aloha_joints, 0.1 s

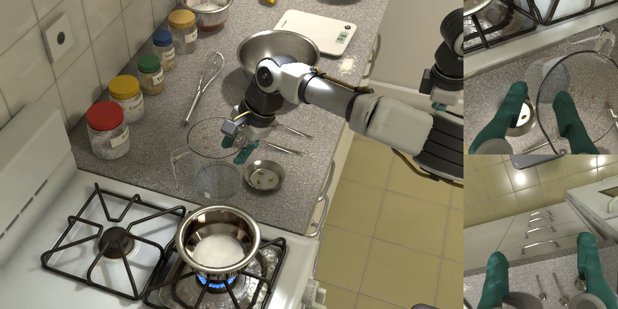R joints -32 1 -4 125 0 53 28, 339 -34 206, 0 0 -100, 0 100 0, 72. L joints 10 72 56 44 106 -68 88, 691 126 148, 36 19 -91, 80 -56 20, 28. Torso joints 756. Camera 405 854 939, 26 -65 -72, -93 -36 -1
[0.177, 1.265, 0.974, 0.760, 1.858, -1.181, 1.532, 0.39, -0.551, 0.020, -0.069, 2.189, -0.001, 0.932, 0.484, 1.00, 0.756]

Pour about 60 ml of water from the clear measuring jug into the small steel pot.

[0.177, 1.321, 0.966, 0.753, 1.848, -1.127, 1.536, 0.39, -0.551, 0.020, -0.069, 2.190, -0.001, 0.932, 0.484, 1.00, 0.756]
